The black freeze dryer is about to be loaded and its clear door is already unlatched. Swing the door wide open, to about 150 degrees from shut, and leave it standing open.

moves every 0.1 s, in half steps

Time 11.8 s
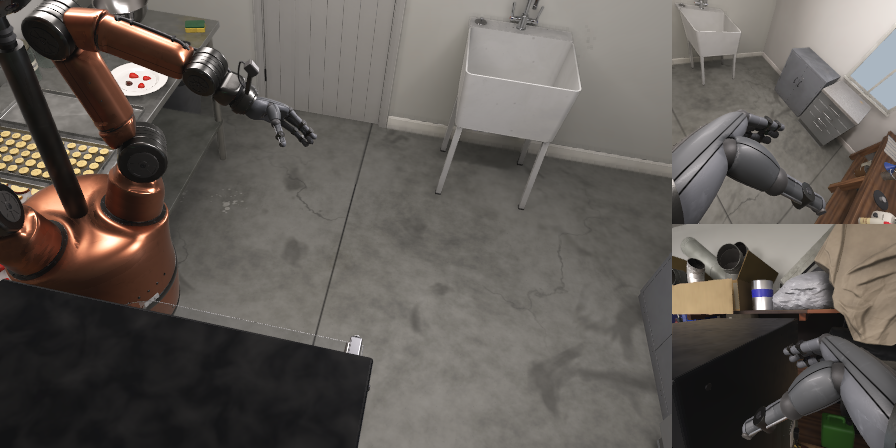C548 R377661351574550455469467411081t513490603i518589604m503590605r489590602e309640457 L493676466559541431444459428080t513510603i518411604m503411605r489410602e376639496

hold
L498500497502502499500
L493498491506508498500
L485498481512514493500
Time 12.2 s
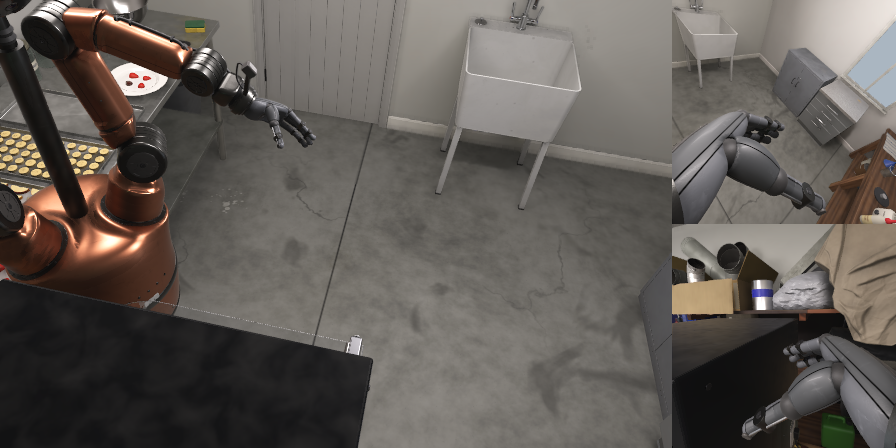C548 R378661350574550455469467411081t513490603i518589604m503590605r489590602e308640457 L492676464557543430441462429080t513510603i518411604m503411605r489410602e375639497

L479496471518522491500
L474496464521528488500
L473498463523530487500
L475498461523530487500
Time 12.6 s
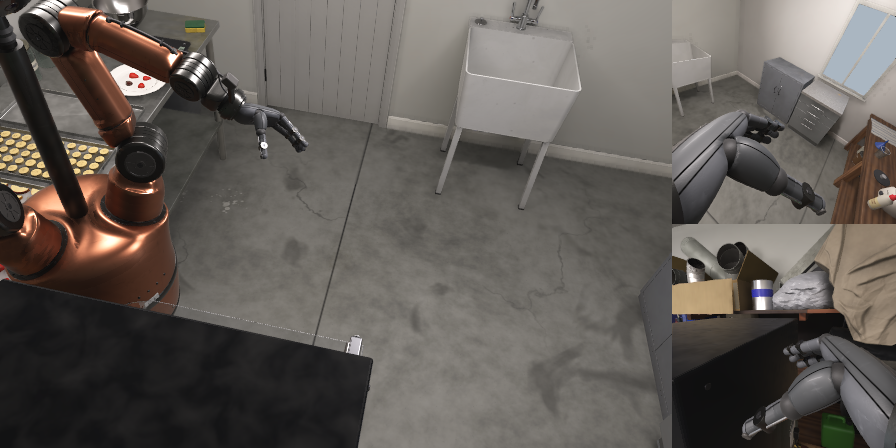C548 R377661351574550455469467411081t513490603i518589604m503590605r489590602e308640457 L486675457547550427425479438080t513510603i518411604m503411605r489410602e373640501

L473496460521530488500
L473498460520530489500
L476498460520530489500
L476498460518532488500
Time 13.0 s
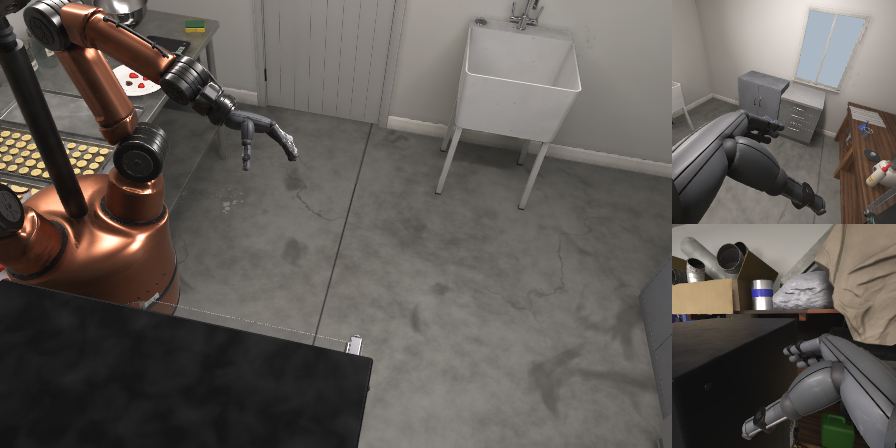C548 R377661350574550455469467411081t513490603i518589604m503590605r489590602e308640457 L480675448534557426411494455080t513510603i518411604m503411605r489410602e373640506

L475496459518532488500
L475498459518532488500
L475498459517532486500
L475498459517532486500
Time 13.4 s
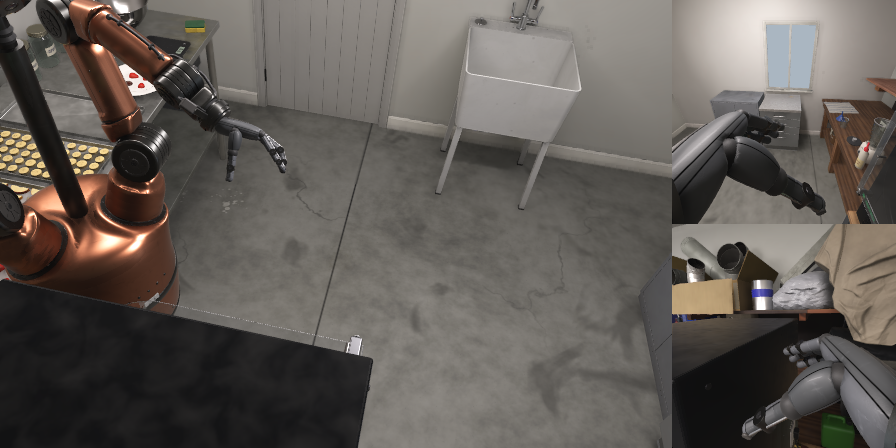C548 R377661351574550455469467411081t513490603i518589604m503590605r489590602e308640457 L474675439522565427403508477080t513510603i518411604m503411605r489410602e376640512

L475496459516532488500
L476496457516532488500
L476498457516534488500
L475498456516534488500
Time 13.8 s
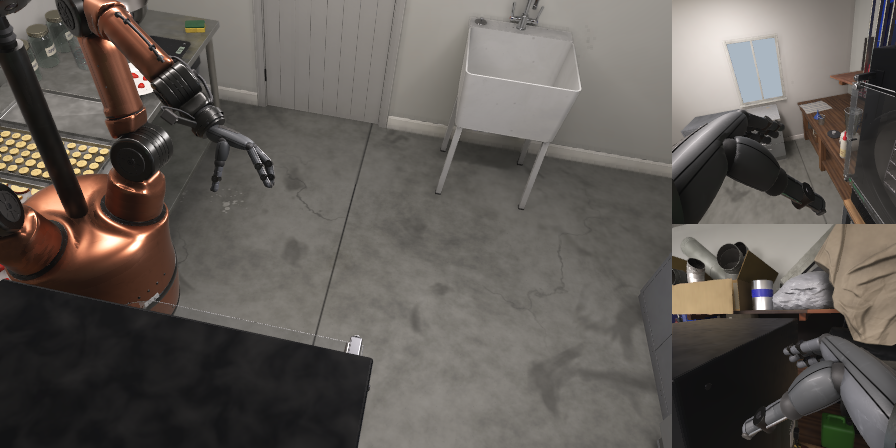C548 R377661351574550455469467411081t513490603i518589604m503590605r489590602e308640457 L468675430511572431402519503080t513510603i518411604m503411605r489410602e384639518

L475498459514534486500
L474498457514534486500
L475498456513534484500
L475498456513532484500
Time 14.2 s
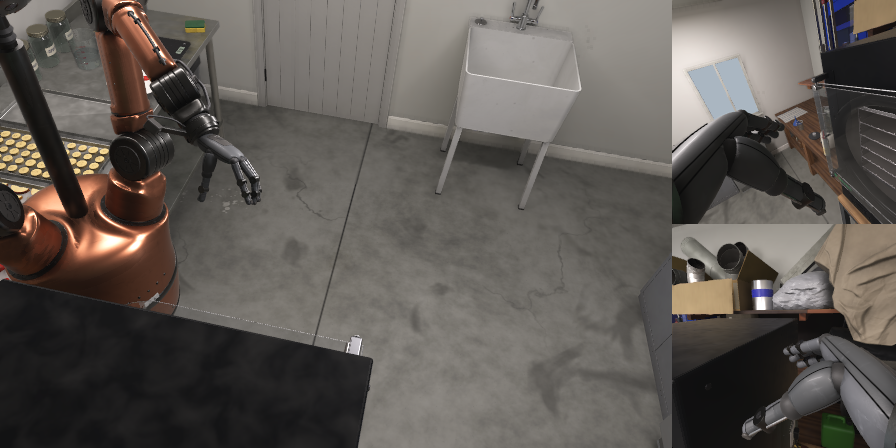C548 R377661351574550455469467411081t513490603i518589604m503590605r489590602e308640457 L462675421503578437409528530080t513510603i518411604m503411605r489410602e394639521

L475498456512532486500
L474498457512534486500
L474500457512534486500
L474500457512532486500
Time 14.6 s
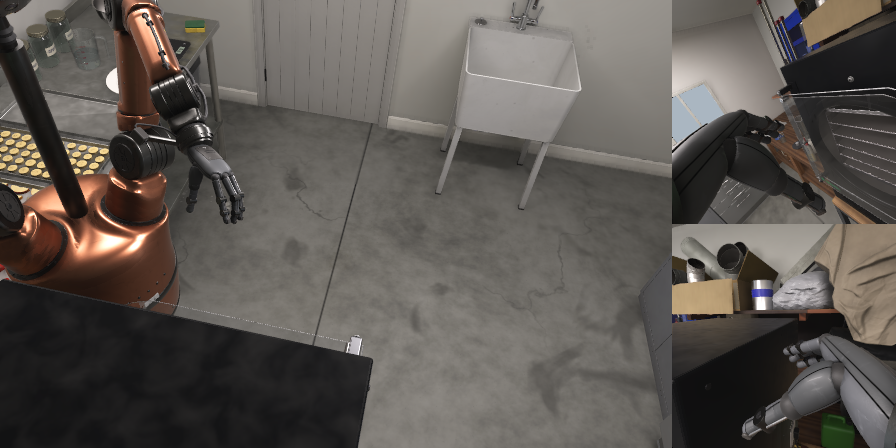C548 R377661351574550455469467411081t513490603i518589604m503590605r489590602e308640457 L457675411497583445422533554080t513510603i518411604m503411605r489410602e405639521

L474500457512532483500
L472500455512534483500
L472498455510534484500
L472500455509534483500
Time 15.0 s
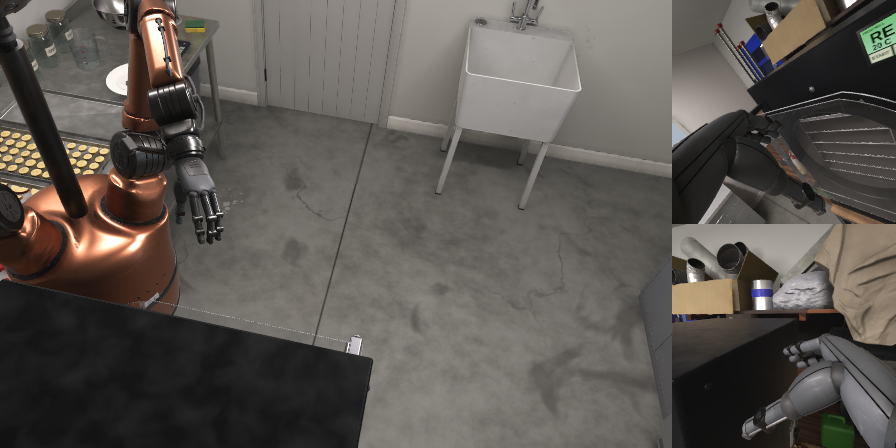C548 R377661350574550455469467411081t513490603i518589604m503590605r489590602e308640457 L450675402495588453443536574080t513510603i518411604m503411605r489410602e415639517

L474500457509532480500
L472502458511532481500
L472502458511532481500
L471502457509532480500
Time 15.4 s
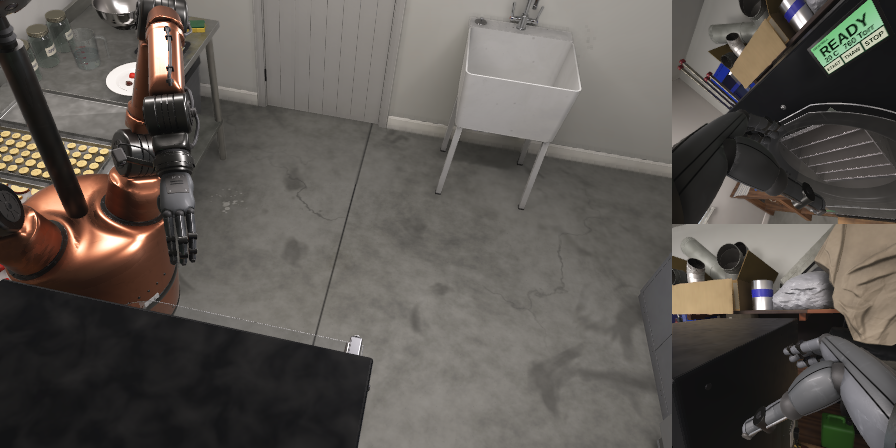C548 R377661351574550455469467411081t513490603i518589604m503590605r489590602e308640457 L445675393498592461468536587080t513510603i518411604m503411605r489410602e422639510

L471502457508530478500
L469502458508530478500
L471502460508530478500
L469504461508530478500
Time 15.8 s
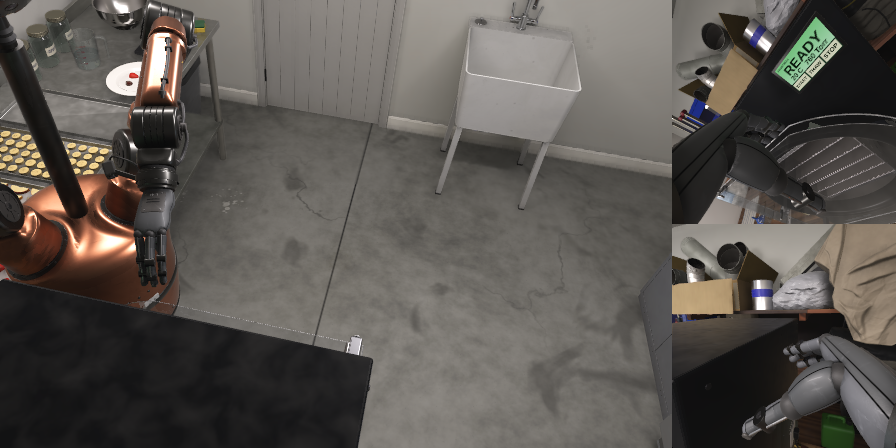C548 R377661350574550455469467411081t513490603i518589604m503590605r489590602e308640457 L438676384505594467495534594080t513510603i518411604m503411605r489410602e427639501

L467506462510530477500
L470506465508526478500
L472506471506522482500
L479504481504518486500
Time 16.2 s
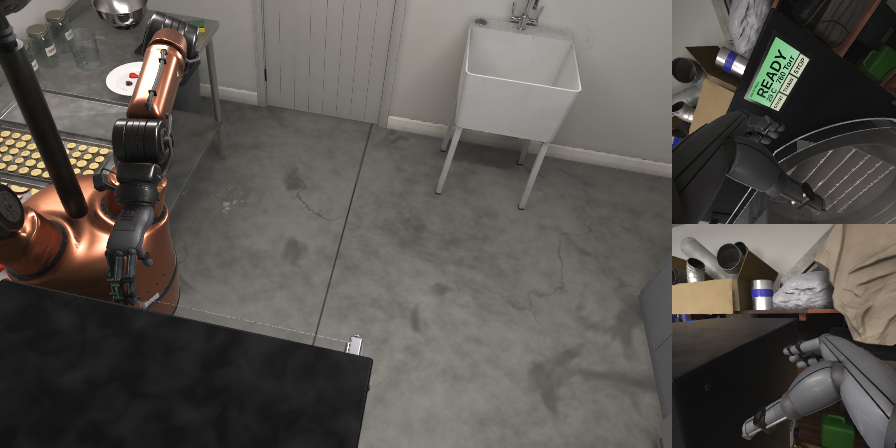C548 R377661350574550455469467411081t513490603i518589604m503590605r489590602e308640457 L432678377513595471517527595080t513510603i518411604m503411605r489410602e430641492

L486504488503512490500
L493502495501506494500
hold
hold
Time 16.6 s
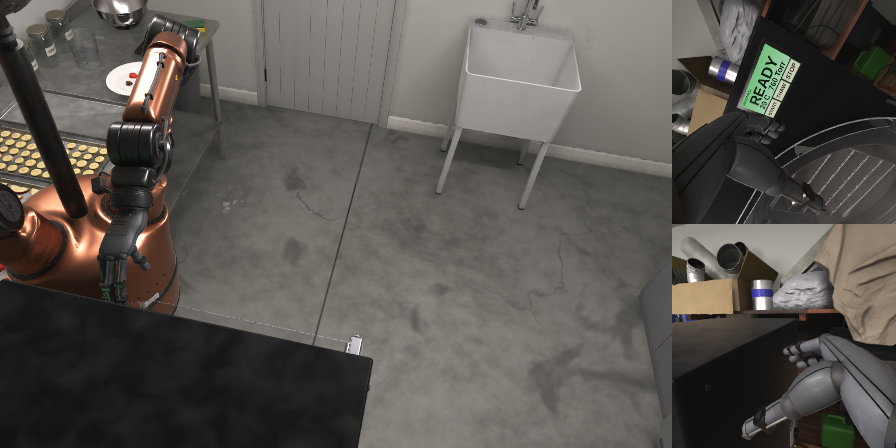C548 R377661350574550455469467411081t513490603i518589604m503590605r489590602e308640457 L431678376516594471522526594080t513510603i518411604m503411605r489410602e431641490

L498510494
L497522490
L494534487
L495540484
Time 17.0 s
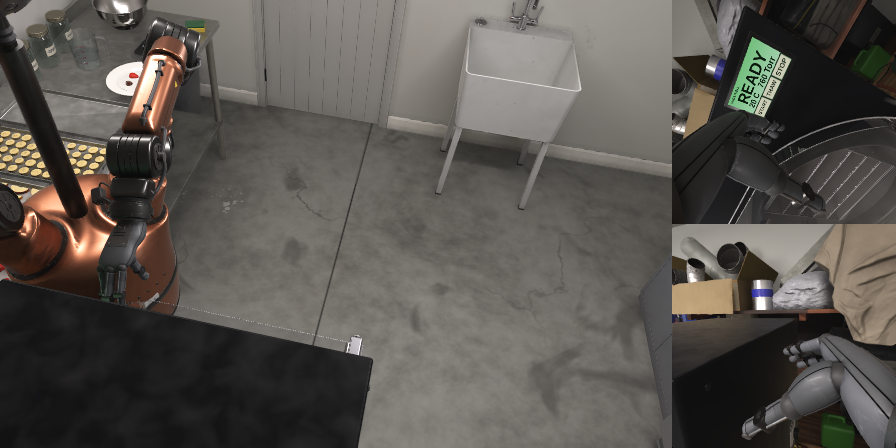C548 R377661350574550455469467411081t513490603i518589604m503590605r489590602e308640457 L430684374515594471522526594080t513510603i518411604m503411605r489410602e432641488

L496544485
L496540488
L497530492
L498520497
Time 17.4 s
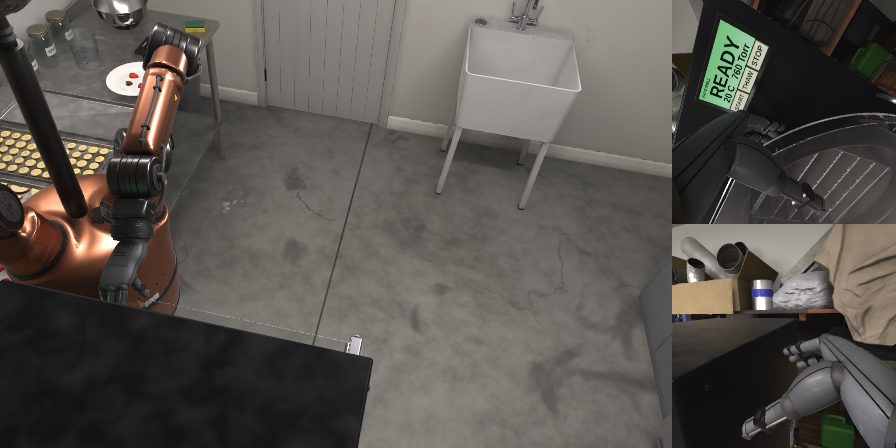C548 R377661350574550455469467411081t513490603i518589604m503590605r489590602e308640457 L430691372515594471522526594080t513510603i518411604m503411605r489410602e432642485

L501510507
L502502516
L503498523500498500500
L501500527500496500500
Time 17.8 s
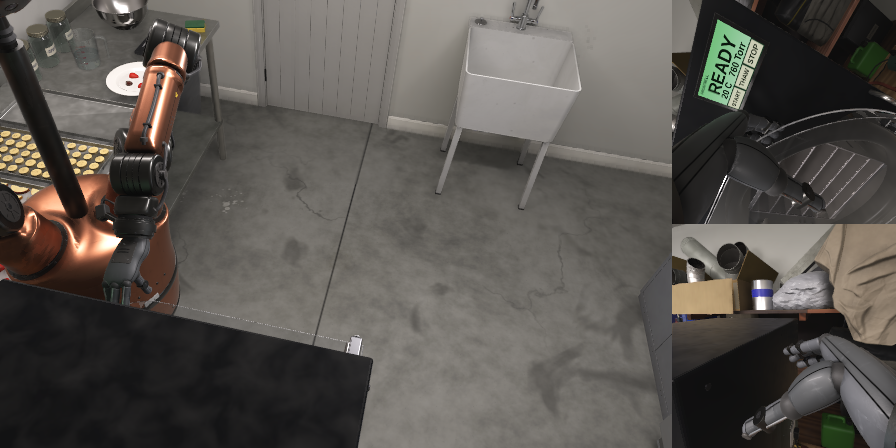C548 R378661350574550455469467411081t513490603i518589604m503590605r489590602e308640457 L430692375516594471521526594080t513510603i518410604m503411605r489410602e432642487

L502500532501494502500
L504500543501492502500
L507502563500490500500r500505502
L510504587500488500500i500507503
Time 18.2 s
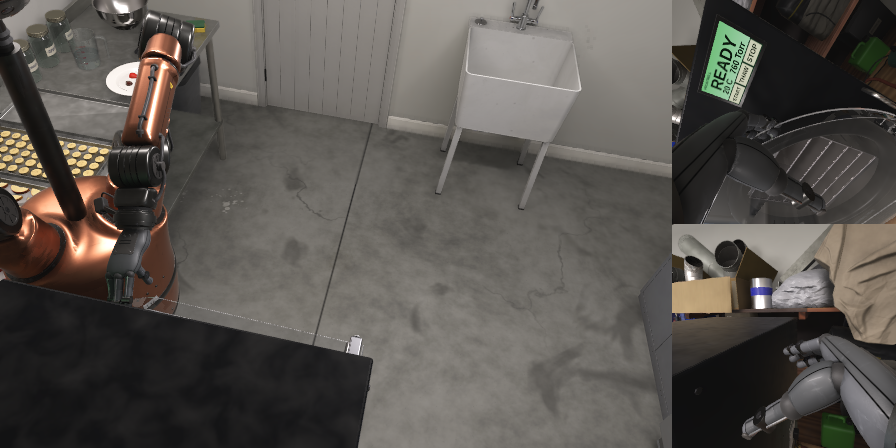C548 R377662348574550456469467411081t513490603i518589604m503590605r489590602e308640457 L430693382517595473516524596080t513510603i518407603m503409605r489403599e429640494

R502492522 L514508614498484501500i500509504
L515512616498480504500i500503501r501509503
L516518604501478504500i500499500
R499504488 L520518596501476504500r501504501
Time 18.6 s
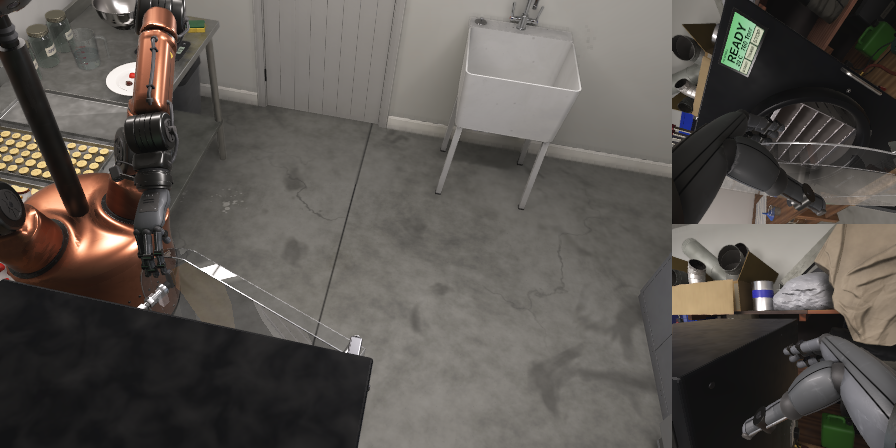C548 R377661351574550455469467411081t513490603i518589604m503590605r489590602e309640458 L434695407519595475501526597080t513510603i518411604m503410605r490414603e420639514

L530516596501474504500r500498499
L544512601498472504500r500496499
L558506599498470504500
L570504595497466505500
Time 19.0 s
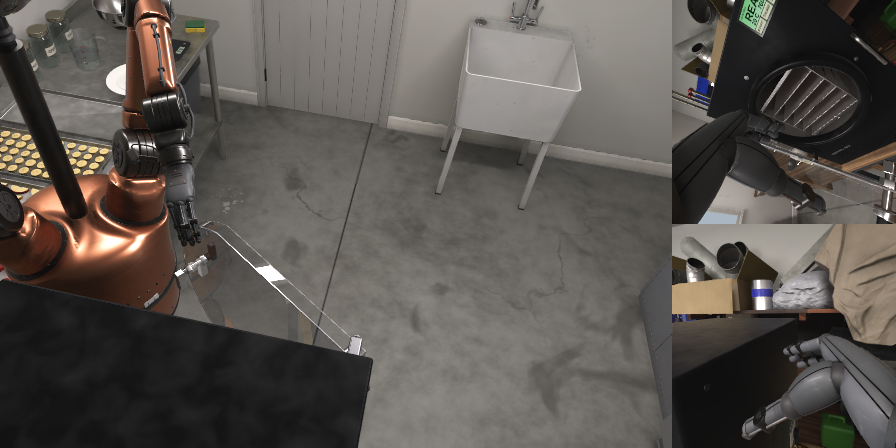C548 R377661351574550455469467411081t513490603i518589604m503590605r489590602e308640457 L444698427521595478480527594080t513511603i518412605m503410605r490408602e409643531

R500498503 L580504582494466505500r499502501
L588504566491464502500r499502500
L597504551488466501500
R502500499 L602504542487466500500
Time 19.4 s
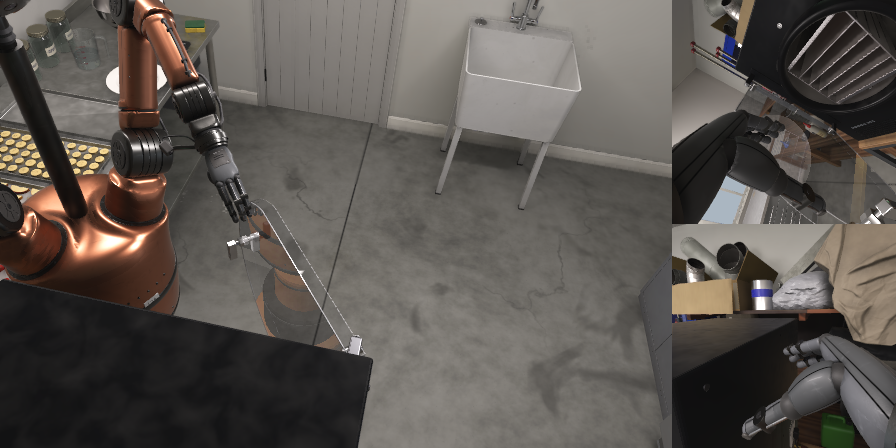C548 R377661350574550455469467411081t513490603i518589604m503590605r489590602e309640457 L464699440525594476456533584080t513511603i518412605m503410605r490410602e403645536

L607504532486470498500r499501501
L611504522486474496500
L613506507486476496500
L614506496486480496500
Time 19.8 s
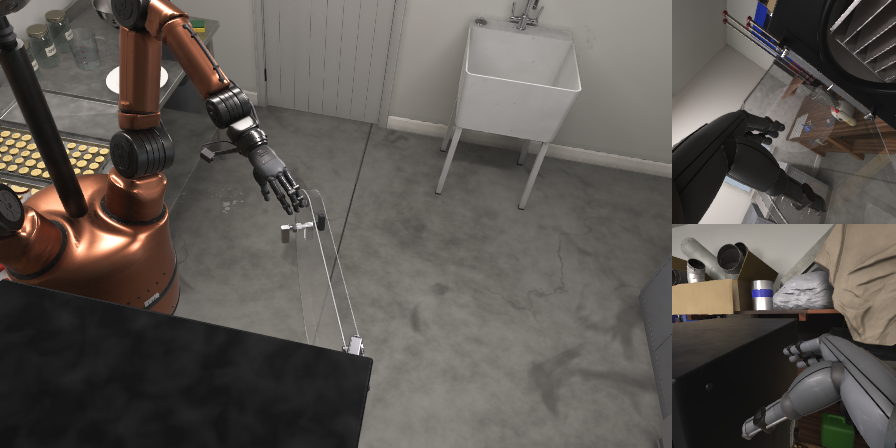C548 R378661351574550455469467411081t513490603i518589604m503590605r489590602e309640457 L487700444532591472442542570080t513511603i518412605m503410605r490412603e408641528

L611506486486484496500r499498499
R500500500 L609504480488486494500
L609504473489488493500r499497499
L605504465489490493500
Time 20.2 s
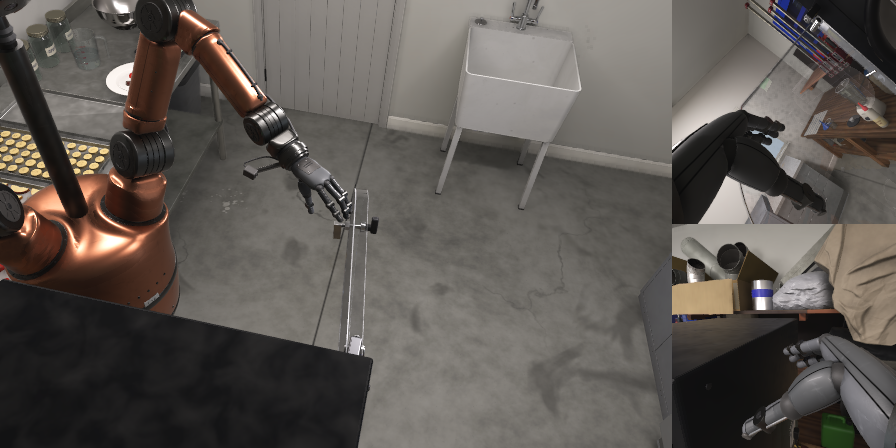C548 R377661351574550455469467411081t513490603i518589604m503590605r489590602e309640457 L511701438538586467438550560080t513511603i518412605m503410605r489412603e424640516

L601504453489494493500r499496499
L599504447489496493500r499496499
L592504440491496492500
L588504433491498492500
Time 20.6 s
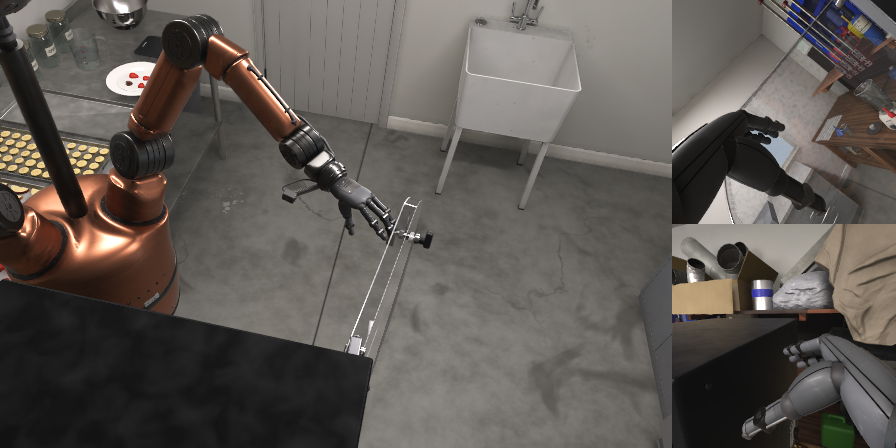C548 R377661351574550455469467411081t513490603i518589604m503590605r489590602e308640457 L532702426543582463439557554080t513511603i518412605m503410605r489410602e439645501

L580504427493500491500
L572504423493502491500r500497499
L562504420493502491500
L555504421493502491500r501497499
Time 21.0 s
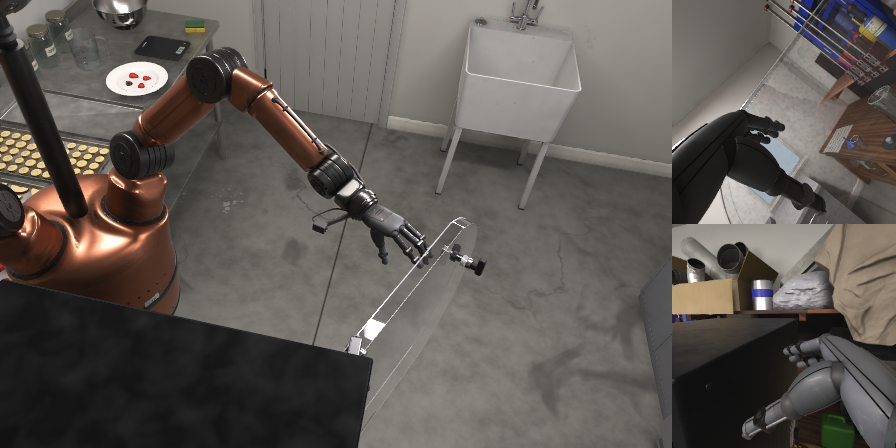C548 R378661351574550455469467411081t513490603i518589604m503590605r489590602e309640457 L547703410548577458443564552080t513511603i518412605m503410605r488409602e452654487

L545502418491502489500
L538504419493504491500r501498499
L529504424494504492500r501501500
L524504430494502492500
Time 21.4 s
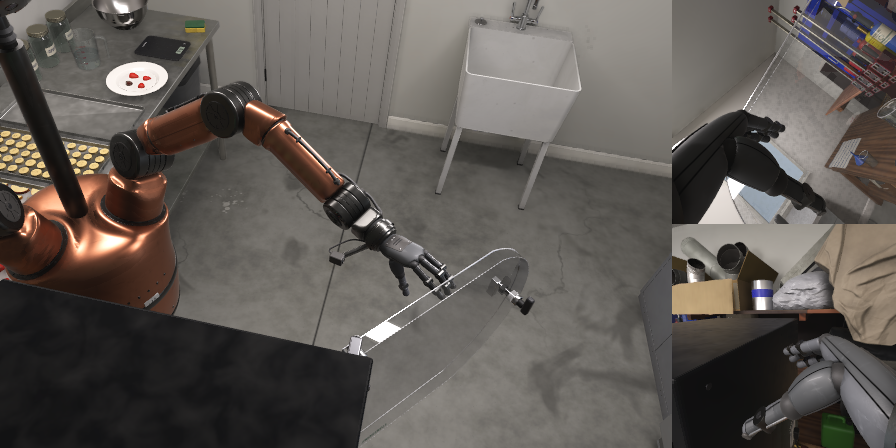C548 R378661351574550455469467411081t513490603i518589604m503590605r489590602e309640457 L554703393552571453448570549080t513511603i517413605m503411605r490408601e460665475

L517502438494502492500i500497499r500502501
L511502446495502494500
L506500457496502495500i501497499
L504500463498502497500r500501500
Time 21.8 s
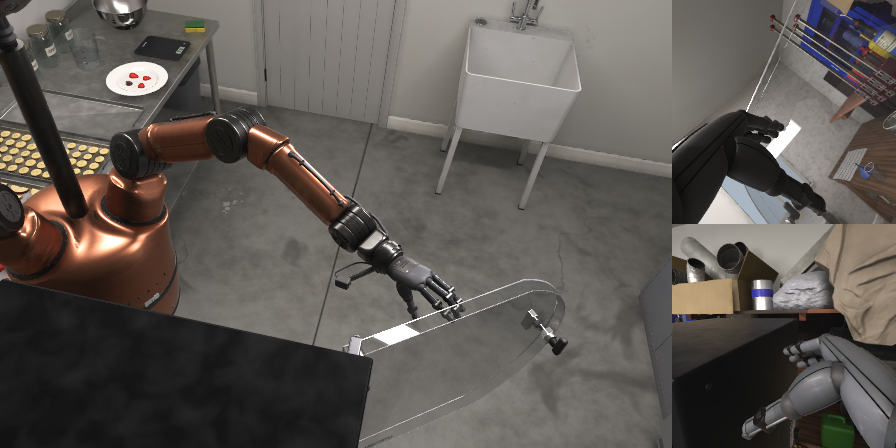C548 R378661351574550455469467411081t513490603i518589604m503590605r489590602e309640457 L557704382554568449452574548080t513511603i517410604m503411605r489409602e463674466

L505500473498502497500
L504502479
L502500486i500501500
L500500490499500498500
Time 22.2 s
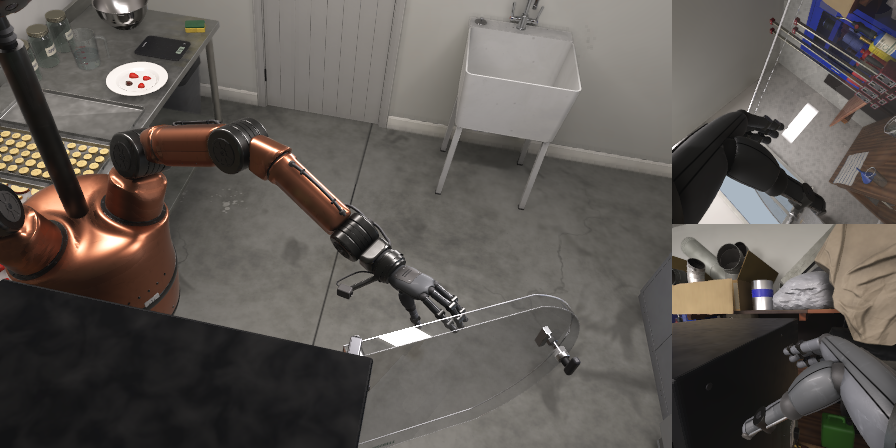C548 R378661351574550455469467411081t513490603i518589604m503590605r489590602e309640457 L557704378554566448453575547080t513511603i518411604m503411605r490410602e464678463

hold
hold
hold
L495498509
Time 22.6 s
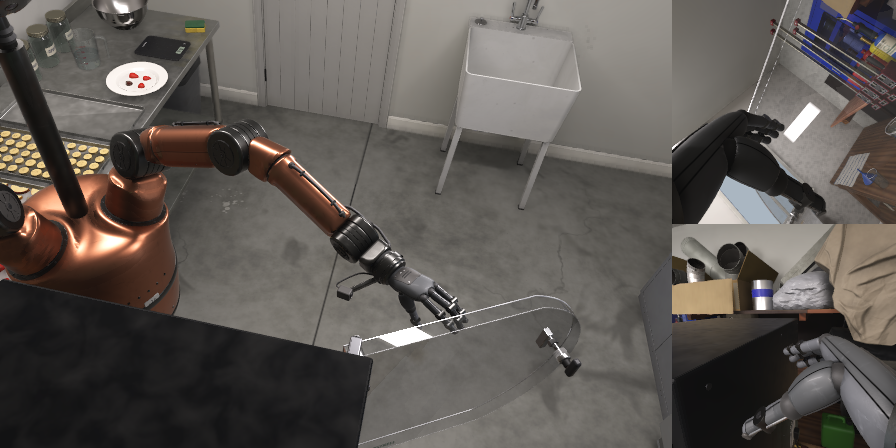C548 R378661351574550455469467411081t513490603i518589604m503590605r489590602e309640457 L557704378554566448454575547080t513511603i518411604m503411605r490410602e464679462

L486498521
L473498540
L461498557
L449500571
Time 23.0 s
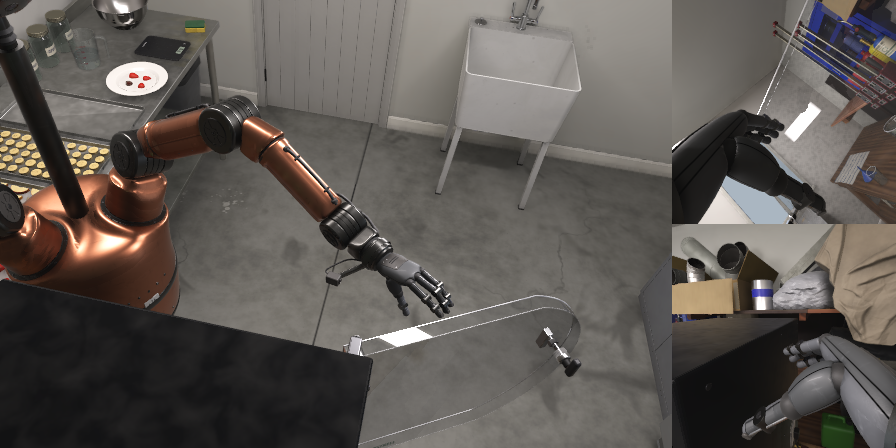C548 R378661350574550455469467411081t513490603i518589604m503590605r489590602e309640457 L551704387555566448454575547080t513511603i518411604m503411605r490410602e460669468

R498498501 L442500574
L447500568
L457500555
L471502538
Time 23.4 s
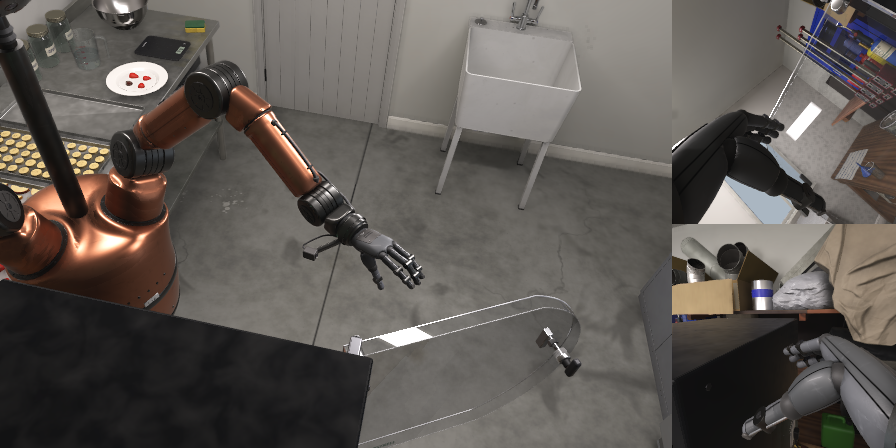C548 R377661351574550455469467411081t513490603i518589604m503590605r489590602e309640457 L540704401555566448454575547080t513511603i518411604m503411605r490410602e453657478

L482502522
L492500509
hold
hold
